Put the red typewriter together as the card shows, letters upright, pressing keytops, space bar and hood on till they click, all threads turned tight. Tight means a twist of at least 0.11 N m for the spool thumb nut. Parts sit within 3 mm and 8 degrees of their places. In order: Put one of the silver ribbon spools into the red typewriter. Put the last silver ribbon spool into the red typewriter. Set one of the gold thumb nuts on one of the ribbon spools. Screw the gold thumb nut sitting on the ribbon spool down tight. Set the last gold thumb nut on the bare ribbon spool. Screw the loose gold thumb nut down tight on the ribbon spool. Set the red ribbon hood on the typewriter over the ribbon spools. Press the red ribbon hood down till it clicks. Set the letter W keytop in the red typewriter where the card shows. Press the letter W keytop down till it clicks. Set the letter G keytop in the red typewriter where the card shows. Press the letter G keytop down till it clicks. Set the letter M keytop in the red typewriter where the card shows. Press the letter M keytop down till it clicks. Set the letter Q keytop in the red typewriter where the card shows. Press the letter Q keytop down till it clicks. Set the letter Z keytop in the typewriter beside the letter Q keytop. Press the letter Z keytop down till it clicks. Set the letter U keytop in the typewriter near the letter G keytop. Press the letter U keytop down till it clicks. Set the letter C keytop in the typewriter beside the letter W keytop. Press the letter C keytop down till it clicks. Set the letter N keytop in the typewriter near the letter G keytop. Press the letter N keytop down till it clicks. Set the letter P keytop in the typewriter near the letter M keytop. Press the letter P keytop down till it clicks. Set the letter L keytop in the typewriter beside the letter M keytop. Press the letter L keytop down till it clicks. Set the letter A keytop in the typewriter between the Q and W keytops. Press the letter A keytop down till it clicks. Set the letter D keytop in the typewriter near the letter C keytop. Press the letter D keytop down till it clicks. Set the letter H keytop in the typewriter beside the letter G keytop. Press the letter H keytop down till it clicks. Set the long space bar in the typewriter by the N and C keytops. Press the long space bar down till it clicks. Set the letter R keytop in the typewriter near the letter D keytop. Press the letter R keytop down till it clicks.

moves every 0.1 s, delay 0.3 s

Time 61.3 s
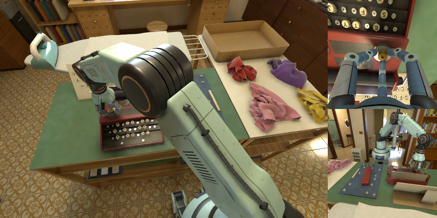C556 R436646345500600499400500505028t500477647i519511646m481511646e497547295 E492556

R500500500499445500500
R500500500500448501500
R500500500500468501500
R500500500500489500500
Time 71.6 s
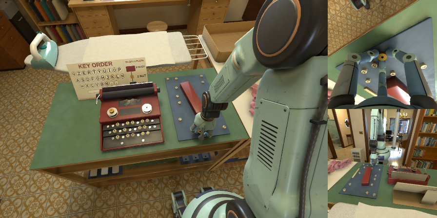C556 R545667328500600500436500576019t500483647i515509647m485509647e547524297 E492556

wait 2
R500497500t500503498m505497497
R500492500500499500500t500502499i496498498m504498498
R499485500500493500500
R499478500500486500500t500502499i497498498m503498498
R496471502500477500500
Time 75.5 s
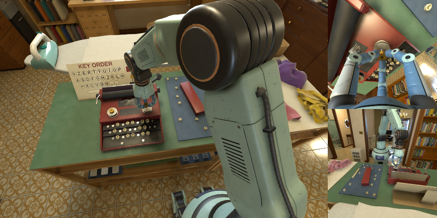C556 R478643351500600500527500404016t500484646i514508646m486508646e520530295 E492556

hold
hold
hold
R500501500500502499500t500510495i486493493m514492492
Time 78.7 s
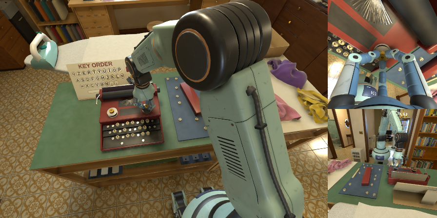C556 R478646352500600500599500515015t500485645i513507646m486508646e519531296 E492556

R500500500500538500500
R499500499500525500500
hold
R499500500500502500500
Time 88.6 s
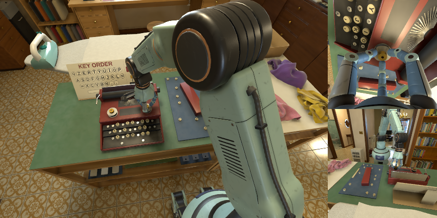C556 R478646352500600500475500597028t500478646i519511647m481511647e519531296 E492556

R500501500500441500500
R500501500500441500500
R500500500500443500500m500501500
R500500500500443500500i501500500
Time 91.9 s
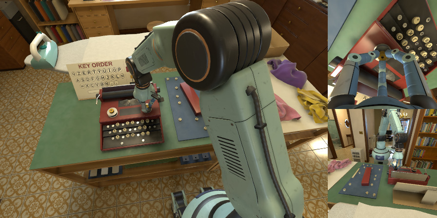C556 R478646352499600500403499477015t500484645i514507646m487508645e519531296 E492556

R500499500500554500500
R500499500500554500500
R500499500500554500500
R499499500500554500500
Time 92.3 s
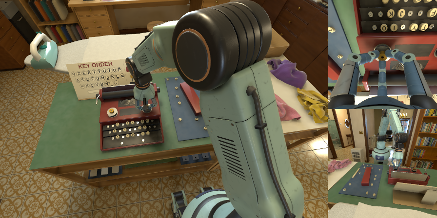C556 R478647352500600500417500556015t500484645i514507646m487507645e519531296 E492556

R499499500500554500500
R500499500500554500500
R500499500500554500500
R500499500500554500500
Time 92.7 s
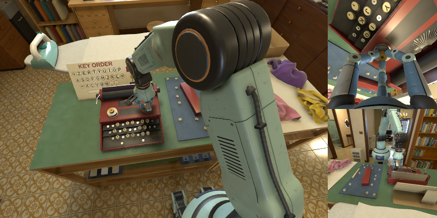C556 R478647352500600500484500599015t500484645i514507645m487507645e519531296 E492556

R500499500500554500500
R499499500500555500500
R499499500500554500500
R500499500500554500500
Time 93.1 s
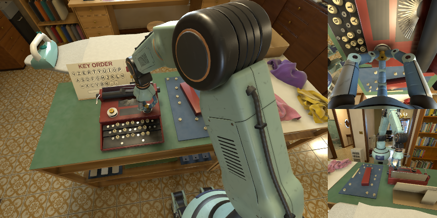C556 R478647352500600500561500579015t500484645i514507645m487507645e519531296 E492556

R500499501500554500500
R500499501500554499500i481492489m517491490
R500499500500553500500
R500499500500547500500
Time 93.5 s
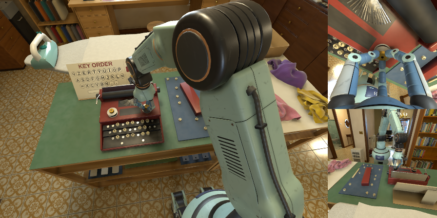C556 R478647352499600500600501509015t500484645i514507645m486508645e519531296 E492556

R500499500500535500500
R500499500500520500500
R501499500500508500500
R501499500500502500500
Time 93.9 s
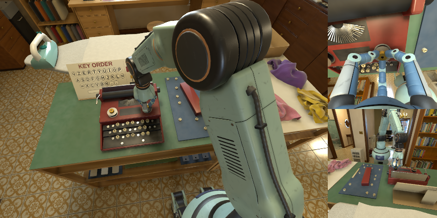C556 R478647351500600500583500444015t500484645i514508645m487508645e519531296 E492556

hold
hold
R500499500500499500500t500507497i490496495m509495495
R500499500500498500500t500501500i499500500m501500500
R501499500500497500500t500498500i502501500m498501500
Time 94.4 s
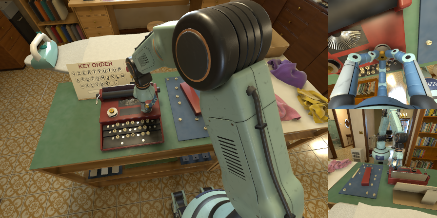C556 R478647352499600500579500438015t500484645i514507645m487508645e519531296 E492556

R501500500500493500500t500496500i503501500m497502500
R500500500500475500500
R500500500500456500500
R500500500500447500500i502501500m498501500
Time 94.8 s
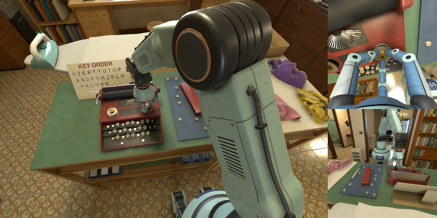C556 R478646352499600500581500442020t500482646i515509646m485509646e519531296 E492556

R500500500500446500500t500499500i502502500
R500500500500445500500t500498501i502502501m498501501
R500500500500445500500
R500500500500445500500
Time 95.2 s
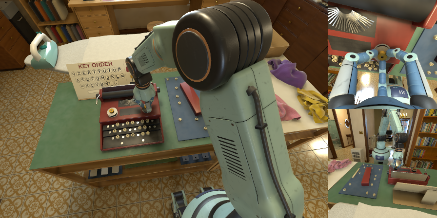C556 R478646352500600500600500503024t500480646i518509646m483510646e519531296 E492556

R500500500500445500500
R500500500500444500500m499500500
R500500500500445500500
R500500500500446500500
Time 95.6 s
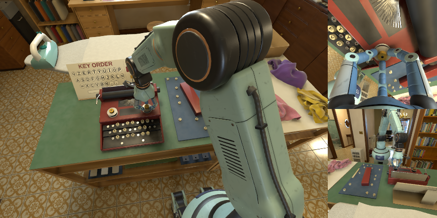C556 R478646352500600500565500576028t500478647i519511647m481511647e519531296 E492556

R500500500499445500500
R500500500499446500500
R500500500500445500500
R500500500500446500500
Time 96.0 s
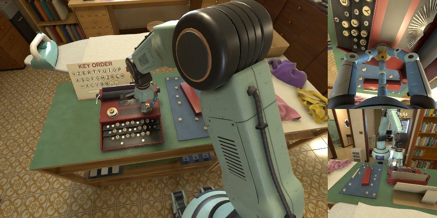C556 R478646352500600500487500599029t500478647i519511647m480511647e519531296 E492556

R500500500500445500500
R500500500500445500500
R500500500500445500500
R500500500500445500500
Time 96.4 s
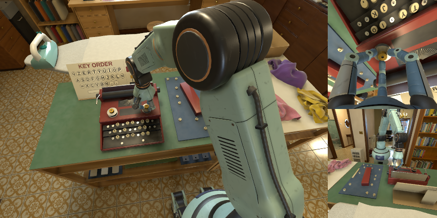C556 R478646352500600500418500558029t500478647i519511647m480511647e519531296 E492556

R500500500500446500500
R500500500500445500500
R500500500500449500500
R500500500500468500500
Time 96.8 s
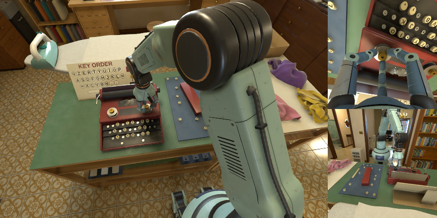C556 R478646352500600500403500478029t500478647i519511647m480511647e519531296 E492556

hold
hold
R500500500500500500500
hold
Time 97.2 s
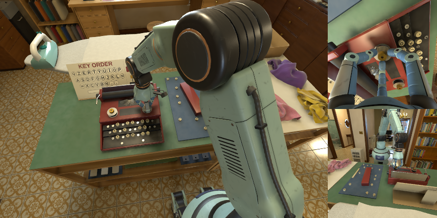C556 R478646352500600500432500427029t500478647i519511647m480511647e519531296 E492556

Rt500505500i495497500m504498500
R500500500500501500500
R500501501500503500500t500505500i495497500m504498500
R500501501500504500500t500502500i499499500
R499501500500506500500t500506497i493496496m507496496
R499501500500514500500t500511494i485491491m514492492
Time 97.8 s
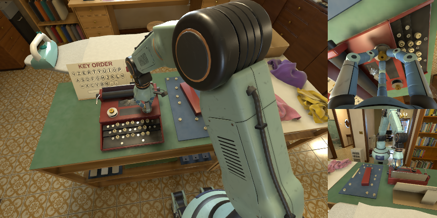C556 R478646352500600500431500428021t500482647i515509647m483509647e519531296 E492556

R500501500500524500500t500515491i480489487m519489488
R500500500500537500500t500512494i483492490m514492492
R500499500500548500500t500509496i486495493m510493494
R499499500500553500500t500509496i485495493m511491494
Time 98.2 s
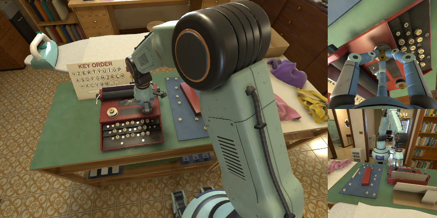C556 R478646352500600500420500440016t500484646i514507646m486508645e519531296 E492556

R499499500500554500500t500511495i483494491m513490492
R500500500500554500500t500513494i481493490m515490491
R500500501500554500500t500514493i481492489m516489490
R500499501500554500500
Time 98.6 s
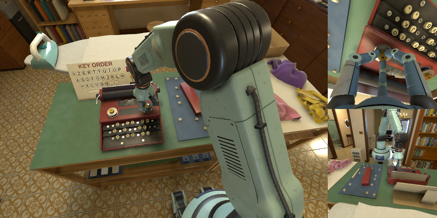C556 R478646352500600500400500509015t500484646i514506646m486508645e519531296 E492556

R500499501500552500500
R500500500500546500500
R500499500500539500500
R500499501500534500500t500511494i483495491m513490492
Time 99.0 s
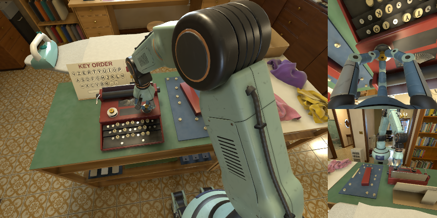C556 R478646352500600500438500578015t500485646i514506645m486508645e519531296 E492556

R500499501500534500500t500509496i486497493m510492494
R501499500500534500500t500510495i485496492m511491493
R501500500500534500500t500509495i486497493m510492494
R500500500500534500500t500510495i484496492m511491493
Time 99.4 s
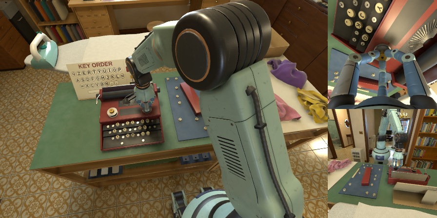C556 R478646352500600499492501600015t500484646i514506646m486508645e519531296 E492556

R500499500500534500500t500512494i482496491m513490492
R501499500500535499500t500513494i480496490m514487491
R501499500500534499500t500513493i478496489m514486490
R500499500500534500500i478497489
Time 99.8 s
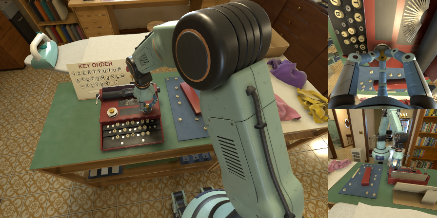C556 R478647352499600500542501591015t500485645i514505645m487509645e519531296 E492556

R501499500500533500500i477499489m513484490
R501499500500525500500
R500499500500517500500i476501489m512481490
R501499499500513500500
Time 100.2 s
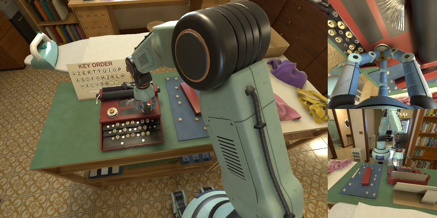C556 R478647352500600499581501558015t500485645i515503645m488511645e519531296 E492556

R501499499500511500500t501513494i476502489m512480489
R500500500500511500500
R500500500500496500500
Rt501513493i476502489m511479489
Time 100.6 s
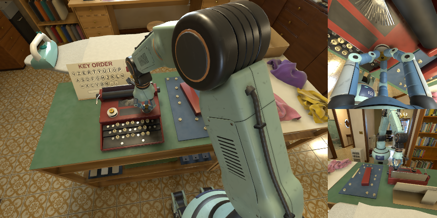C556 R478646352499600499593501536015t500485645i515504645m488511645e519531296 E492556

hold
hold
Rt501514493i485492491
Rt500507497i493496496m508492495
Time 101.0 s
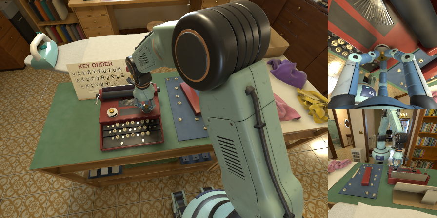C556 R478646352499600499593501537015t500484646i510510645m487510646e519532296 E492556

R500500499500501500500t500501500i500499500m501500500
Rt500498500i502501500m498501500
Rt500496500i503502500m496501500
R499499500t500496500m496501500
R499495500t500497500
